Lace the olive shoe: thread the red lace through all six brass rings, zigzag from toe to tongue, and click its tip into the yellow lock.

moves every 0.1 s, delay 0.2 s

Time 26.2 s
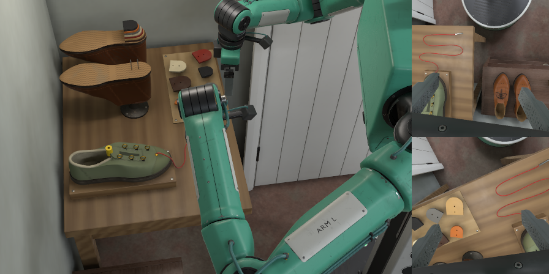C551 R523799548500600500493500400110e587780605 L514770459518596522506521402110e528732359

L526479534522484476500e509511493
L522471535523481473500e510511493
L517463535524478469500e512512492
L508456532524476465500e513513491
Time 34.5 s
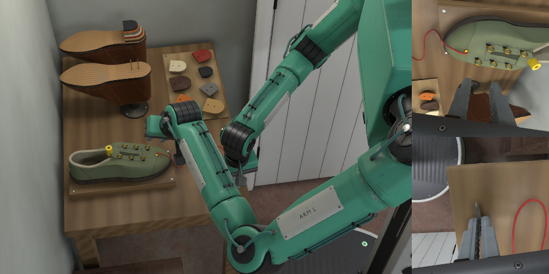C551 R528857500500600500404500471004e582796576 L473818507462584538407466484026e535778404

R461462526492501505500e487482526 L499508500
R455467529490501506500e489482525 L499508500
R453470530490501506500e491484522 L498508499
R452471530490502506500e490484519 L498508498
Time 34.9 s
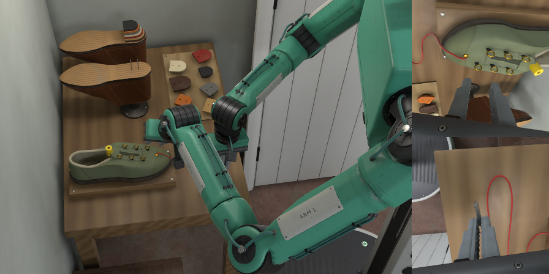C551 R515842508494599491404492473004e578789586 L472822507462584538407466484026e536778405

R450475528490502506500e489485515 L499507498
R448480527490502507500e488487510 L499507499
R445488525490502507500 L499508499
R443496522490501507500 L499508499
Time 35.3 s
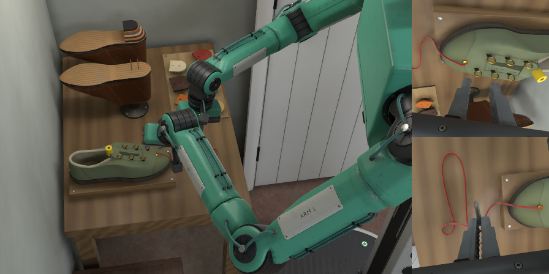C551 R494831521485596477405480477004e573783592 L471825507462584538407466484026e537779405

R444507514490501507500 L498508499
R450516504492502506500 L498508498
R468521495496501504500 L499506498
R486519489 L500504499
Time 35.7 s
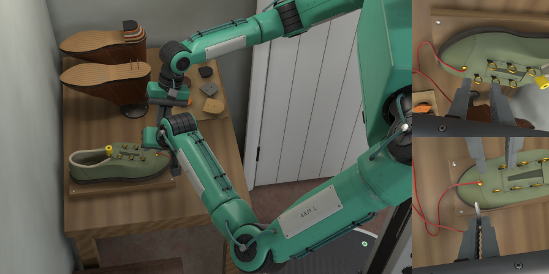C551 R470831529476590463407468483004e566782588 L470829507462584538407466484026e537780406

R498512490
L502500499
hold
hold
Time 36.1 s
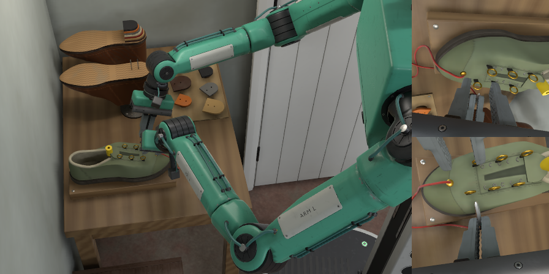C551 R463838526474588461407466484004e564783583 L469831507462584538407466484026e537780406

hold
hold
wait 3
R502502498 L500502502500501500489
R503505497499500500500 L498504504
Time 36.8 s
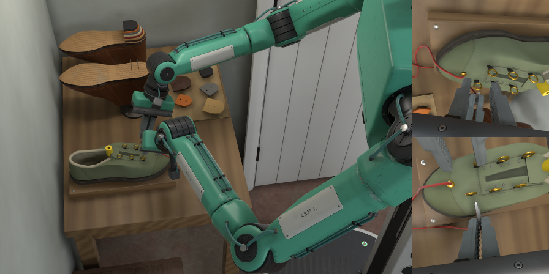C551 R464838526474589461407466484004e564783583 L470831507462584538407466484026e538780406

R504505495 L497506506
R503501493 L497507506
R503498491 L498507506
R503496489 L497507505
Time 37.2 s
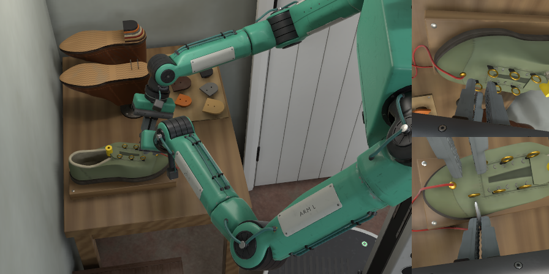C551 R464840525474588460407466484004e564784582 L468834509463585538407466485015e537780409

R504495488e497499498 L497507504
R504494488 L498506502
R503496493 L499503501
R502498496
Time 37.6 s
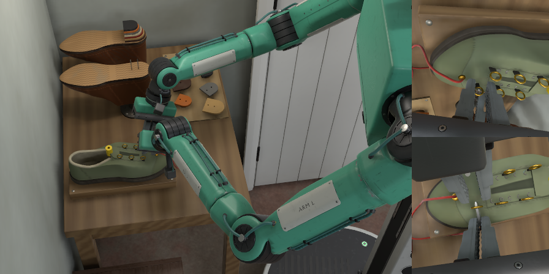C551 R465839521474588461407466484004e564784581 L467837511463585538407466485015e537780413

hold
L501499499500500500485
hold
hold
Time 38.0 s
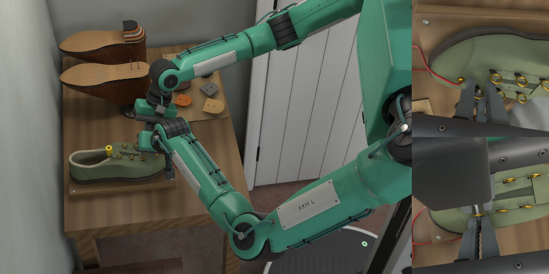C551 R466838519474588461407466484004e564784581 L466838511463585538407466485015e537780413

hold
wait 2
R502499499500500500510
hold
hold
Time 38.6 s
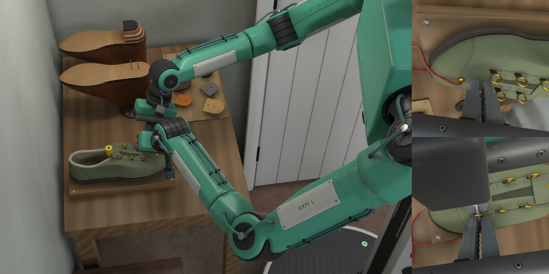C551 R466838519474588460407466485010e564784581 L466838511463585538407466485005e537780413

hold
R501497501498499500500 L502498499499497500500
R501494504494498499500 L504497497497491500500
R502492506490497499500 L505496496495487499500
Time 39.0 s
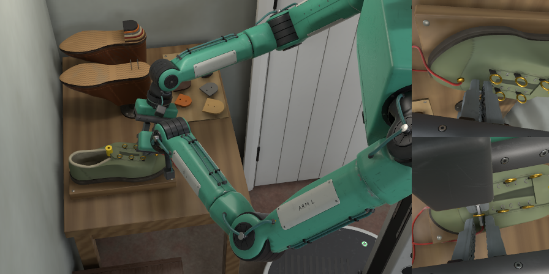C551 R466838519474588459407466484014e564784581 L466838511462585537407466483005e537780413

R503491506489496499500 L507495495495485498500
R503492506489496498507 L507495493496486499500
R502491506489496498500 L507495493498491499500
R502492503492496497500 L505494492499498499500
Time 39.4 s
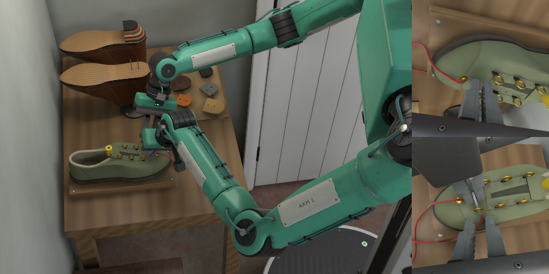C551 R467835522479581445407466485022e566784584 L469836509458588523412466467005e539782417

R503493499497498494500 L504494491500504500500
R502493495501499492500 L503495491501508503500
R502493495503499491500 L500496494503510508500
R502494495503499491500 L498496497505511511500
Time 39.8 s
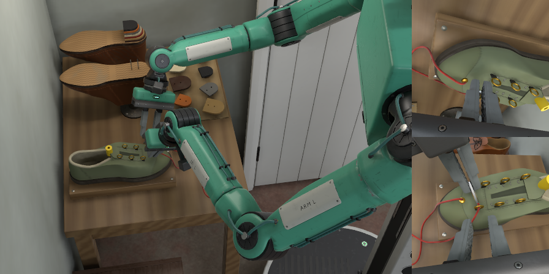C551 R467832523487579440405472484021e563783583 L470834506457587524411465470005e539782412

R502494495502499491500 L498497498506511512500
R502495494502499491500 L499496499506511513500
R502495493503499491500 L499495499506511513500
R502496492503499492500 L498496499506511513500
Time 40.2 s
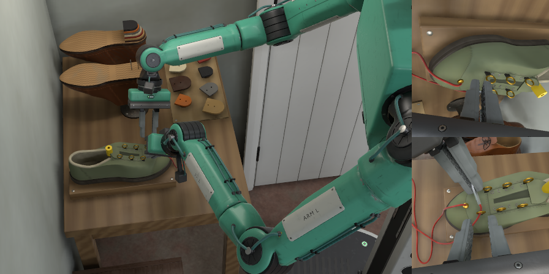C551 R468830521499582442403486482021e557780580 L469833506448577537414452481005e542783404

R502498491502499492500 L499496499506511513500
R501498492502499492500 L500496499505510512500
R501497493502500493500 L499496498504508510500
R501497495502500495500 L499497499503506507500
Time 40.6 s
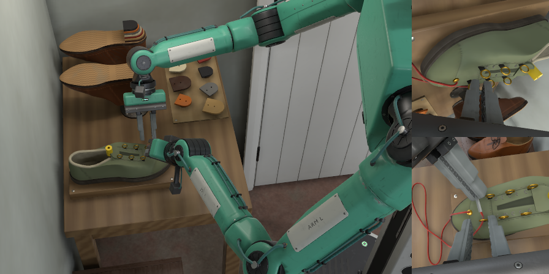C551 R468830517510583445402498480021e551777576 L468832505442563552422438490005e544784397

R502499498 L500498499502503503500
L501499500501501501500
hold
hold
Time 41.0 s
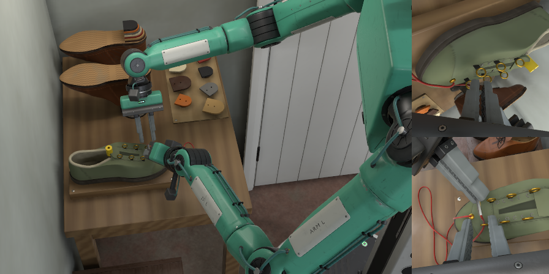C551 R468829516514583447402503480021e549776574 L468831505442558557426433492005e545784394

R502501495499499500493
R502504492498498500500
R502505491498498500500
R502503493498499500500
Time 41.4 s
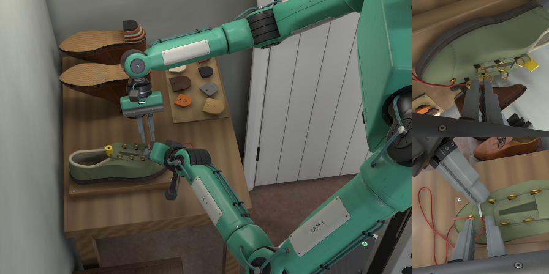C551 R468830515514583445402503479014e549776573 L468831505441558557426433492005e545784395

R502501496
hold
hold
R501499500500500500485
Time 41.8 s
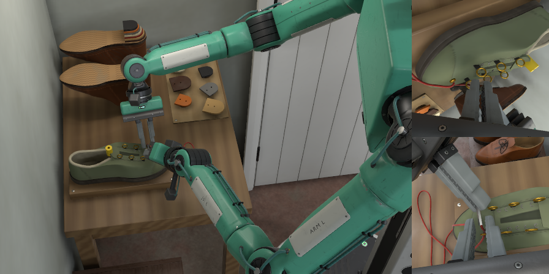C551 R468831513515582444403503478014e549777572 L468831505441558557426433492005e545784395

hold
R501499499
hold
L501499499500500500511
hold
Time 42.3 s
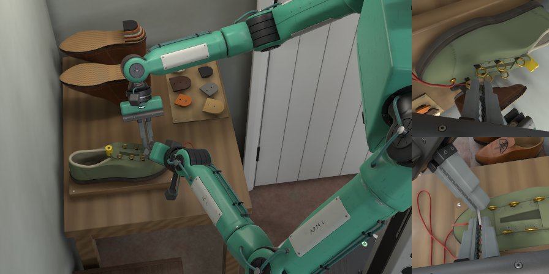C551 R468832513515582444403503478004e549777571 L468831505442558557426433492005e545784395

L501499500
hold
R500499501503501502500 L501499497
R498498503507502506500 L502499492
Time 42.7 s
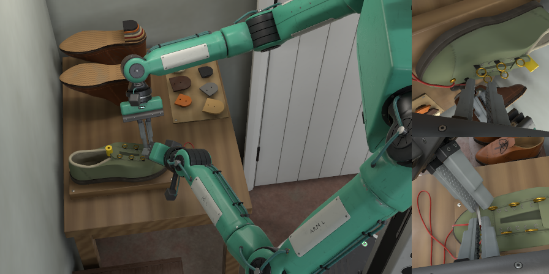C551 R468832513515582444403503478004e549777571 L468831505442558557426433492016e545784395

R497497505510503509500 L502500488500500498510
R497497506513504511500 L501501488501499494500
R497497506514504512500 L499501490502499490500
R496497506514504512500e503497511 L499501494502499489500
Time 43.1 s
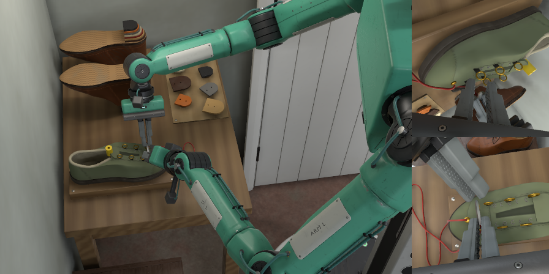C551 R467831515503590456402494482004e551777575 L468832501444560557423436491016e545782391

R496498505514504512500 L499501495502499489500
R497498504515504513500 L500501495502499489500
R500499501515504513500 L500501494502499488500
R501499499514504512500 L500500495502499488500
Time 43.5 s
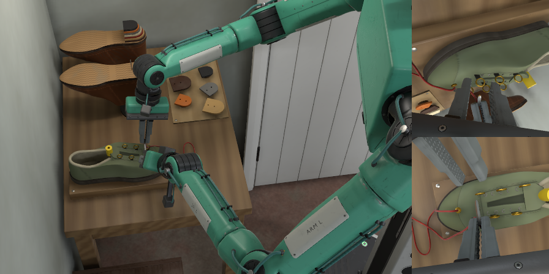C551 R465830517484596476403480484004e553777579 L467833499453566558414450488026e539777389

R501500498513504511500 L500500495501499490500
R501500498511503509500 L500500496501499492500
R501500498507502506500 L500500498501499495500
R501499499 L501500499
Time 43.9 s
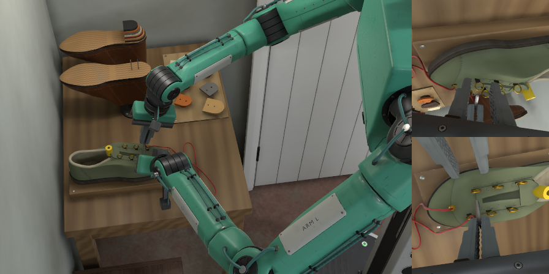C551 R465831516468594495407467485004e554778579 L466833497462571559408463485026e535773388

hold
hold
hold
R500503497 L501501501503502500489e496495500
R500506494499500500500 L500502502506503500500
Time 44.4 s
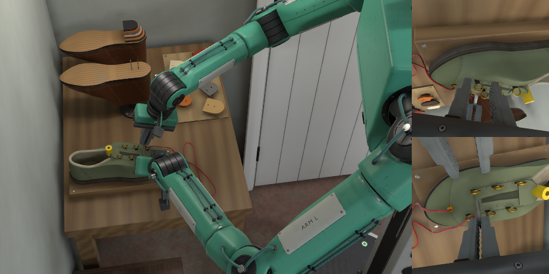C551 R465831516465594498407466484004e554778578 L466833497463572559408465484026e535773388

R500506492498499500500 L498503502506502501500
R500504492497499499500 L498504503
R500504493492497498500 L499504504496499500500
R500505494486495498500 L499503506490497498500
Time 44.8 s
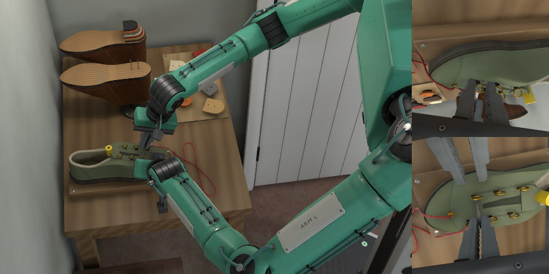C551 R464833514466594495407466484004e554779576 L466835497464568565407466485015e535772388

R500504495483494498500 L499502507485495498500
R500503495483494498500 L499502506483494498500
R500503495483494498500e503501504 L500501505482493498500
R501501495484494498500 L500499503484493498500
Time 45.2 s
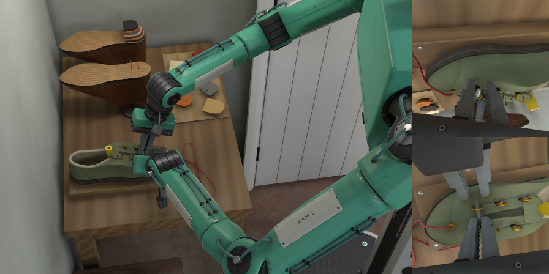C551 R464835511470592475407466485004e557781578 L465836500463577552407466486015e532771396

R501500497490496498500 L500498502490496498500
R501499498496498499500 L500499500496499499500
hold
hold
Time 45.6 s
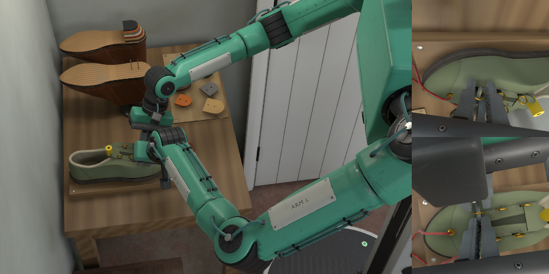C551 R464836510475587457407466485004e558781579 L464837501463587534407466485015e528770403

L502499499500500500485
hold
hold
L501499500
